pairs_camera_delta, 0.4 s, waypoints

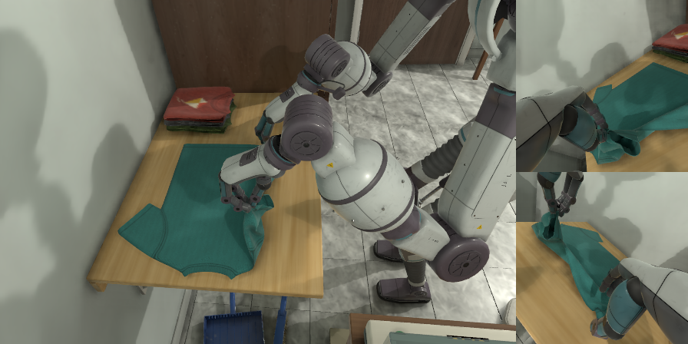R 73 -87 956, 7 69 72, -98 18 -7, 60, tips 21 18 153, 30 98 154, 6 98 154. L -19 62 737, 6 69 72, 99 3 -11, 0, tips 21 -53 151, 30 -70 155, 6 -62 151. Base. Camera 1491, -7 -69 -72

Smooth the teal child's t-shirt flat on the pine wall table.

R: position x=-4 y=+3 z=+3 rotation rx=-0.6 ry=-7.3 rz=-7.7 grip=-1 thumb thumb_x=+0 thumb_y=+1 thumb_z=+0 index index_x=+0 index_y=-1 index_z=+0 middle middle_x=+0 middle_y=-1 middle_z=+0 | L: position x=+0 y=+0 z=+0 thumb thumb_x=+3 thumb_y=-21 thumb_z=-9 index index_x=-1 index_y=+19 index_z=-8 middle middle_x=+0 middle_y=+1 middle_z=+0 | base forward=+0 left=+0 turn_left=+0.0
